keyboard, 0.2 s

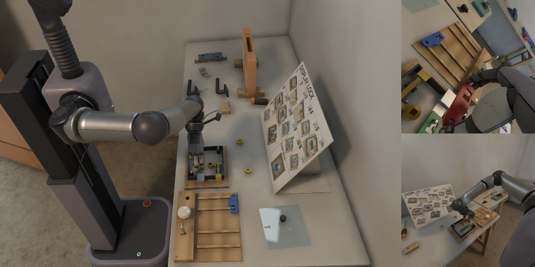R -78 884 751, 0 100 -1, -5 -1 -100, 70, tips 13 -2 105, 20 81 106, 5 81 105, -9 36 47. Base. Camera 1778, -6 70 71, 100 9 0

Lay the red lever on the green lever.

> a1 f16 w20 x14
